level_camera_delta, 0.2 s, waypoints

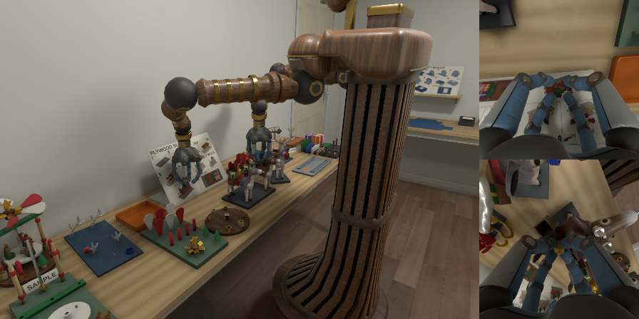R 93 534 1400, 0 100 0, -50 0 -87, 18, tips 0 -18 179, 18 0 179, 0 19 179, -19 0 179. L -267 599 1296, 1 100 0, 4 0 -100, 34, tips 0 27 178, 27 0 179, 0 -26 178, -26 0 179. Base. Camera 711, -1 35 93, 100 2 0

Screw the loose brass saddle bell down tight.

R500500500500527500485t500506497i490501495m500490495r508500496 L500500500500500500501t500500500i500500500m500500500r500500500 B500500500
